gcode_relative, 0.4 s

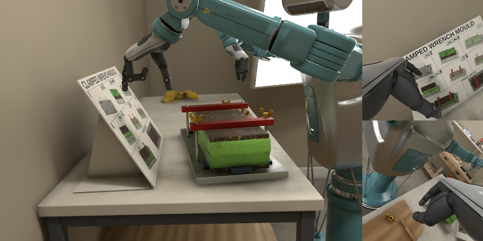R 402 -196 978, 0 0 -100, -47 88 0, 10, tips 15 29 124, 15 64 125, 6 44 74. L 610 447 1038, 6 -33 -94, -99 -14 -1, 62, tips 15 5 124, 15 -99 125, 6 -43 74. Base. Camera 373 1181 1136, 20 -95 -24, -98 -20 -5

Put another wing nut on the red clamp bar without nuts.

T1 G91 G1 X-0.7 Y0.1 Z-55.7 A0.0 B0.0 C0.0 S9.3
T2 G91 G1 X0.0 Y0.0 Z0.0 A0.0 B0.0 C0.0 S61.5
M100 (base) 0.2 -0.3 0.0
